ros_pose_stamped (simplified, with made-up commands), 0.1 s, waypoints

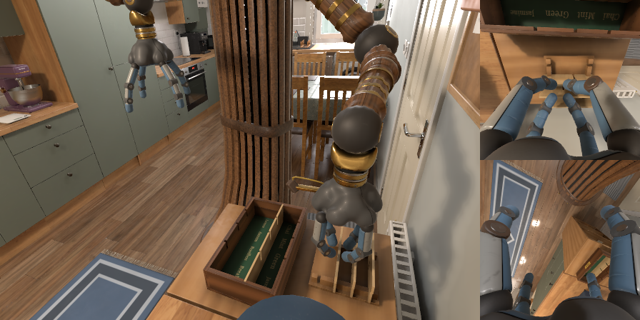R 406 44 350, 0 0 -100, 0 100 0, 195, tips 0 -110 179, 109 0 179, 0 109 179, -109 0 179. L 418 687 103, 0 0 -100, -43 -90 0, 25, tips 0 22 179, 22 0 179, 0 -22 179, -22 0 178. Base. Camera 865 843 580, -62 -62 -48, -67 74 -8
right_pose: {position: {x: 0.4055, y: 0.0445, z: 0.3495}, orientation: {x: -0.001, y: -1.000, z: 0.001, w: 0.001}}
right_gripper: {position: 0.1954}
right_thumb: {thumb_x: 0.0000, thumb_y: -0.1096, thumb_z: 0.1789}
right_index: {index_x: 0.1094, index_y: 0.0000, index_z: 0.1790}
right_middle: {middle_x: 0.0000, middle_y: 0.1094, middle_z: 0.1790}
right_ring: {ring_x: -0.1094, ring_y: 0.0000, ring_z: 0.1790}
left_pose: {position: {x: 0.4178, y: 0.6873, z: 0.1033}, orientation: {x: 0.976, y: -0.218, z: -0.001, w: 0.001}}
left_gripper: {position: 0.0249}
left_thumb: {thumb_x: 0.0000, thumb_y: 0.0223, thumb_z: 0.1790}
left_index: {index_x: 0.0220, index_y: 0.0003, index_z: 0.1789}
left_middle: {middle_x: 0.0000, middle_y: -0.0222, middle_z: 0.1786}
left_ring: {ring_x: -0.0225, ring_y: 0.0000, ring_z: 0.1785}
base: {forward: 0.0000, left: 0.0000, turn_left: 0.000}

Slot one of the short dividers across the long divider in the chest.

right_pose: {position: {x: 0.4057, y: 0.0445, z: 0.3494}, orientation: {x: 0.000, y: -1.000, z: 0.000, w: 0.000}}
left_pose: {position: {x: 0.4184, y: 0.6871, z: 0.0942}, orientation: {x: 0.976, y: -0.218, z: -0.001, w: 0.000}}
left_thumb: {thumb_x: 0.0000, thumb_y: 0.0227, thumb_z: 0.1787}
left_index: {index_x: 0.0227, index_y: 0.0001, index_z: 0.1789}
left_middle: {middle_x: 0.0000, middle_y: -0.0226, middle_z: 0.1784}
left_ring: {ring_x: -0.0230, ring_y: 0.0001, ring_z: 0.1784}
base: {forward: 0.0001, left: -0.0004, turn_left: 0.000}
